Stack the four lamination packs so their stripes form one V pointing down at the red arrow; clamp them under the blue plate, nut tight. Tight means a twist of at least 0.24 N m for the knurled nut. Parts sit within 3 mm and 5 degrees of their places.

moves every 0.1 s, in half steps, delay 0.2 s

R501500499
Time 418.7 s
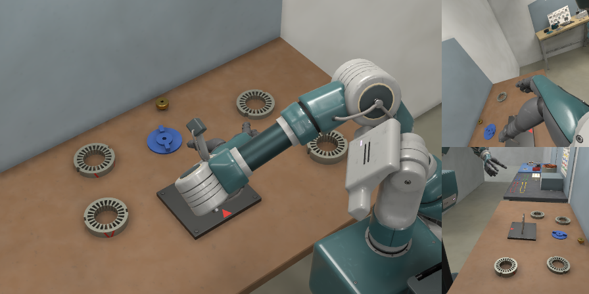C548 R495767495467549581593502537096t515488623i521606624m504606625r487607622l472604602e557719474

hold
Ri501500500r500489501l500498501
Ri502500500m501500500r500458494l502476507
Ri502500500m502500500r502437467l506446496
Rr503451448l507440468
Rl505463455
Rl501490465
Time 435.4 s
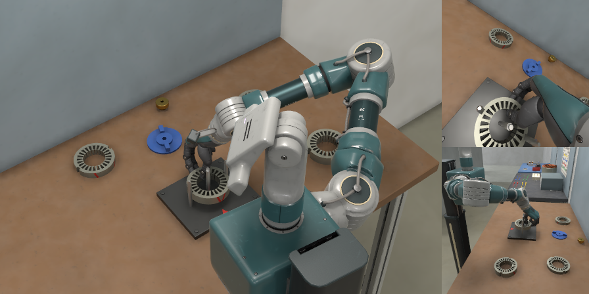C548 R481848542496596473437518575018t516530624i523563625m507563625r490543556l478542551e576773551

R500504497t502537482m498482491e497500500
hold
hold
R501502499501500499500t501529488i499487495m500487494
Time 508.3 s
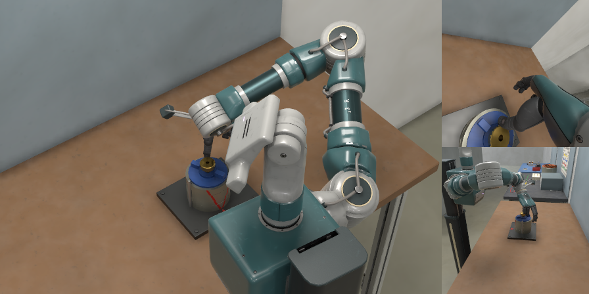C548 R492828548499600500525500597070t526511625i523596625m506596625r490540566l478539559e561759550

R496500475t493488498
R490500479t501495499
R481500485t505500500
R477500489
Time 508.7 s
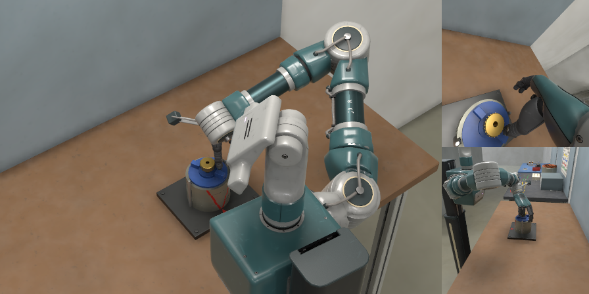C548 R495829543499600500524500597083t509498624i523596625m506596625r490540566l478539559e561759550

R472498498t504502501
R470498505t507502501
R471498514t509503502
R475498520t512507502
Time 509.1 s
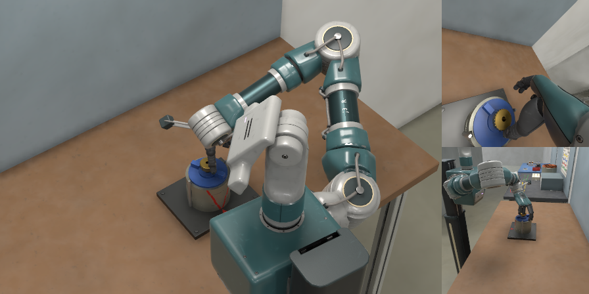C548 R491829541500600500523500597086t508495623i523596625m506596625r490540566l478539559e556759550

R485498527t513511503
R498500528t509515503
R512500522t501515502
R522498512t496512502
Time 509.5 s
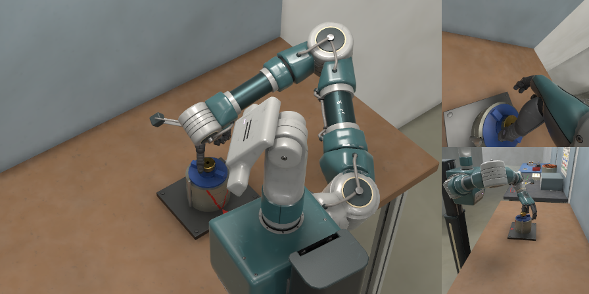C548 R486829544500600500523500597091t520490623i523596625m506596625r490540566l478539559e553760550

R527498504t494507501
R531500496t492502500
R532500489t490497500e530496498
R529502484t488492499e523494497
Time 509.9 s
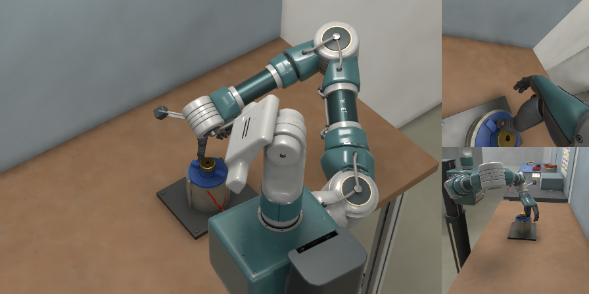C548 R489829548499600500524500597075t527506625i523596625m506596625r490540566l478539559e558760551

R521502475t485488499
R511500471t488486498
R499498475t493488498
R492500479t501495499
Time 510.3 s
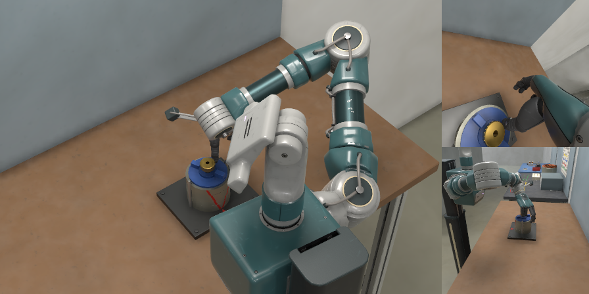C548 R495829546499600500524500597074t515507625i523596625m506596625r490540566l478539559e562759550

R483500483t505500500
R477500489t506502501
R472500495
R470500502t506502501
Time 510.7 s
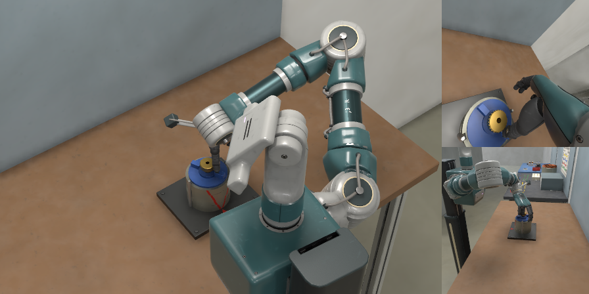C548 R493829542500600500524500597085t511496624i523596625m506596625r490540566l478539559e559759550

R471500511t509504501
R475498520t511507502
R485498527t512510502
R497500530t508513502
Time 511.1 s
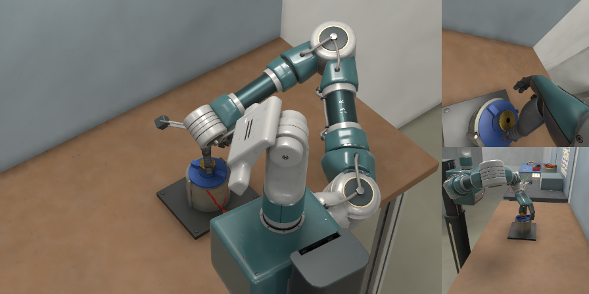C548 R488829541500600499523501597090t508491622i523596625m506596625r490540566l478539559e554759550

R511500524t501513502
R520498514t496511502
R528498505t493506501
R531500499
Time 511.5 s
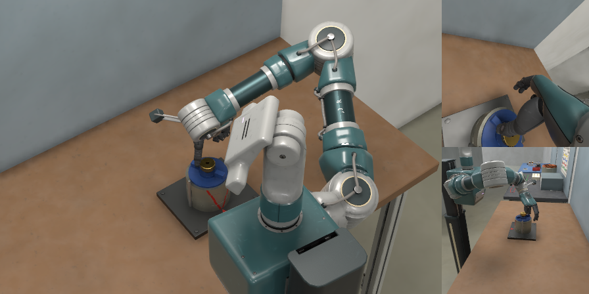C548 R486829547500600500524501597082t525499624i523596625m506596625r490540566l478539559e555759550

R534502491t489498500
R531502482t487493499
R523502475t485489499
R512502473t488486498
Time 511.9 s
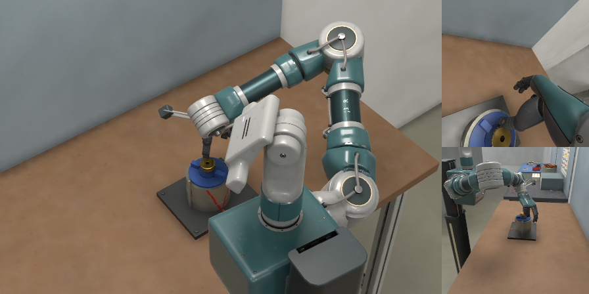C548 R492829548499600500525500597071t525510625i523596625m506596625r490540566l478539559e560760550

R501500476t493488498
R495500479t501496499
R495500487t505500500
R498500493t506502501
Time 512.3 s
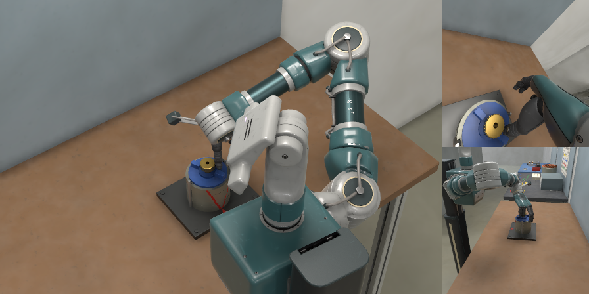C548 R495829543499600500524500597083t509498624i523596625m506596625r490540566l478539559e561759550

hold
hold
R491500495t503501500
R483500492
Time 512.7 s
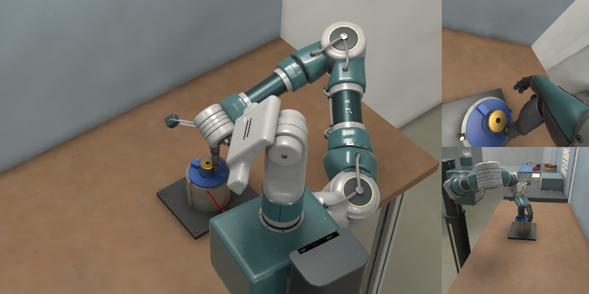C548 R494829542500600500524500597084t513497624i523596625m506596625r490540566l478539559e560759550

R474500492t504500500
R472500498
R472500504t508501501
R473498511t510504502
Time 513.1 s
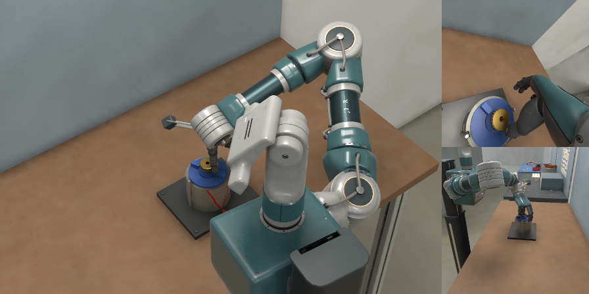C548 R492829541500600500523500597084t510497624i523596625m506596625r490540566l478539559e557759550

R476498516t513505502
R481498520t515509503
R488498519t516513503
R495500514t511517503
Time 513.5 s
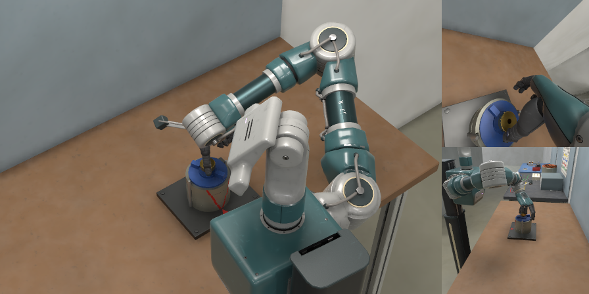C548 R488829542500600499522501598092t507489622i523596625m506596625r490540566l478539559e554760550

Rt502515502
Rt498510501
R498498493
R487496490t495502500
